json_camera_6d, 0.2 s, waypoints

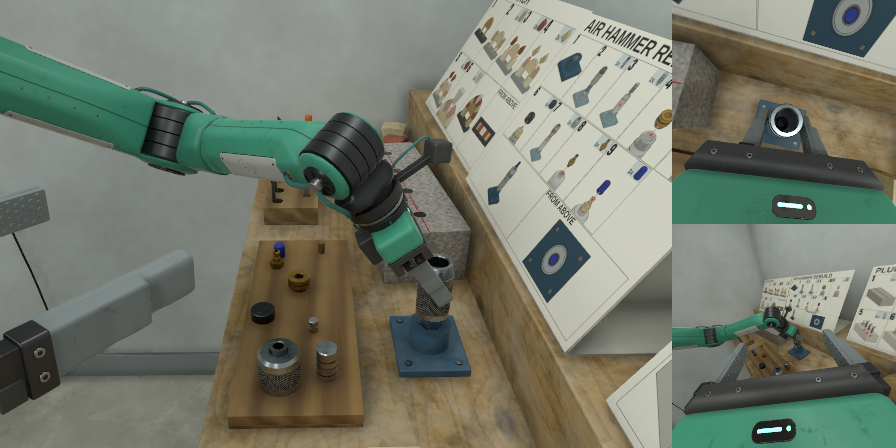R -127 9 284, 56 -33 76, 83 28 -48, 110. L 123 72 684, 56 69 45, 11 48 -87, 46. Base. Camera 498, 1 -88 -48
{"right": {"position": [-0.127, 0.009, 0.284], "rotation": [0.055, -0.901, -0.430, 0.830, 0.281, -0.482], "gripper": 0.110}, "left": {"position": [0.123, 0.072, 0.684], "rotation": [0.822, -0.535, -0.196, 0.106, 0.481, -0.870], "gripper": 0.046}, "base": [0.000, 0.000, 0.000]}

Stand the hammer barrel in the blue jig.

{"right": {"position": [-0.128, 0.008, 0.284], "rotation": [0.054, -0.901, -0.430, 0.830, 0.281, -0.483], "gripper": 0.110}, "left": {"position": [0.123, 0.072, 0.684], "rotation": [0.822, -0.535, -0.195, 0.105, 0.480, -0.871], "gripper": 0.055}, "base": [0.000, 0.000, 0.000]}
